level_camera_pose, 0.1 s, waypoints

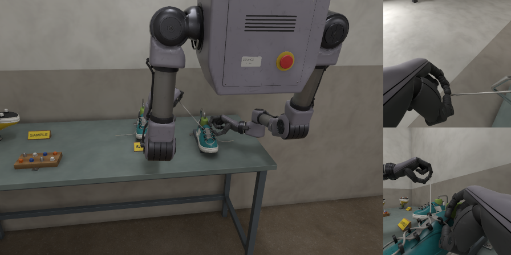R 109 605 1237, -86 51 -10, -44 -60 67, 7, tips 15 31 108, 22 61 109, 5 43 74, -11 40 65, -27 38 59. L -52 470 1277, 20 52 83, -42 81 -40, 0, tips 16 -38 108, 21 -50 109, 5 -45 63, -12 -43 56, -28 -40 51. Base. Camera 1496, 1 43 90, 100 -3 0
R527651559414551490456440567007t500500500i500500500m500500500r500500500l500500500 L487617569520552583458581460000t500500500i500500500m500500500r500500500l500500500 B500500500

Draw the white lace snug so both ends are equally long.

R526652559415551490456440567007m500500499r500499500l499501499 L487617569520552583459581459000t502492496i499510493m500501501r500501501l500500501
